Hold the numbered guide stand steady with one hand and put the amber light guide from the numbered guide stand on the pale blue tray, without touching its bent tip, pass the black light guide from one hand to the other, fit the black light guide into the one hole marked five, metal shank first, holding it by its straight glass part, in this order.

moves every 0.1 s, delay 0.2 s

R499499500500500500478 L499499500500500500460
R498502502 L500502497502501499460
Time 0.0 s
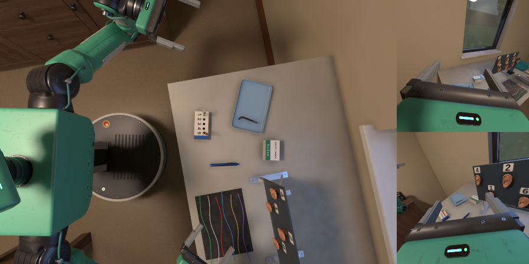C586 R517688185560513579579510439110e427747112 L498651330594509468467508406110e432735372

R498505506499498500500 L502506494506504498460
R497508509498497500500 L505513488512507497460
R497510511497497500500 L509520483517510495462
R496513514496496501500 L511525479521513494500
R496517518496495501500 L512528478523514493500
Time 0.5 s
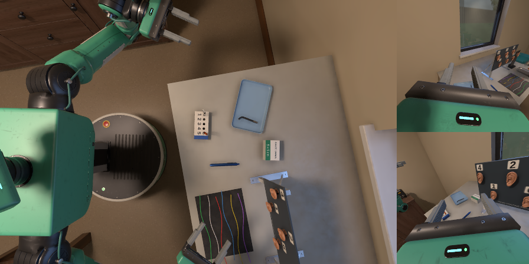C586 R517690188557515581580509441088e427748112 L501656327592510462461521410034e431737371

R495520520495494501500 L512530477524515493500
R495521522495494501500 L511530477524515493500
R494521523495493501500 L510529477524515492500e495502500
R494523524494493501500 L507530477524515492500e497500501
R494524524494493501500 L505531478524515493500e497497504
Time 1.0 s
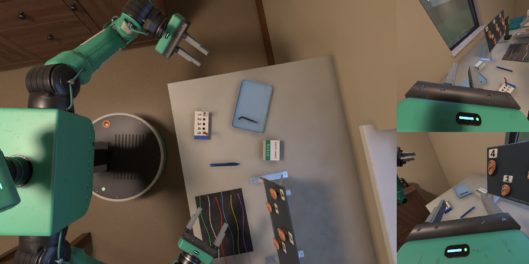C586 R515700199549522584586506449088e428749114 L508671315581519445446560441028e425741370

R494524524494493501500 L503531479525514493500e498493506
R494523524494493501500 L502530478525515493500e501492507
R494523524494493501500 L502530478524515493500
R494524524494493501500 L502531479524515493500
R494524524494493501500 L500531480524515493500
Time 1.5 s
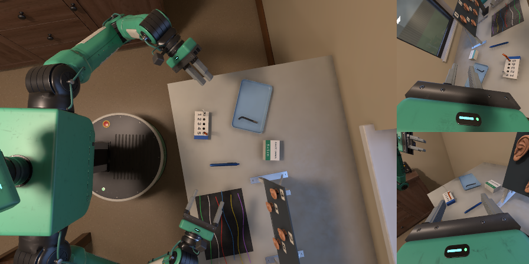C586 R512713212537533587592502460088e431750118 L511688303569536437446584490028e424740372

R494524524494492501500 L497531480525515493500
R494524524494492501500 L494530480524515493500
R494523523495493501500e509505515 L493530481524514493500
R494523523495493501500e509506516 L493530481524514493500
R494524524494493501500e510504516 L493530481524515493500
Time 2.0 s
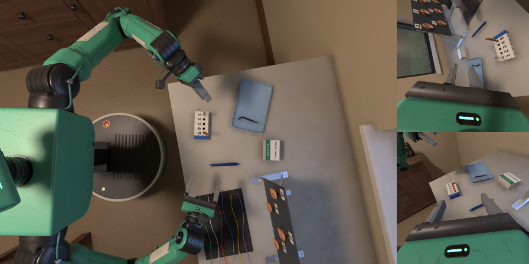C586 R509727225524543587596500473088e436752124 L510705292558556441462583541028e427734375

R495523524494493500500 L492530481525515493500
R494523523494493500500 L490530481525515493500
R494523523494493501500 L488529481524515493500
R495523522494494501500 L486529482524515493500e516504488
R495522522495494501500 L485529482524515493500
